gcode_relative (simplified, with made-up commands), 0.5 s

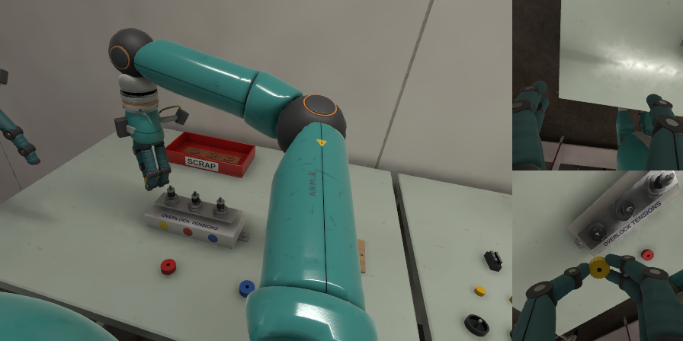R 487 53 129, -1 1 -100, -68 -73 0, 17, tips 0 -17 145, 12 18 146, -12 17 146. L 431 318 180, 0 0 -100, 0 -100 0, 126, tips 0 75 145, 12 -74 147, -12 -74 147. Base. Camera 27 -204 482, 83 9 -55, 15 -99 6

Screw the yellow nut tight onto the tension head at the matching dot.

T1 G91 G1 X23.4 Y-21.6 Z-9.8 A-0.2 B-0.1 C4.5 S2.9
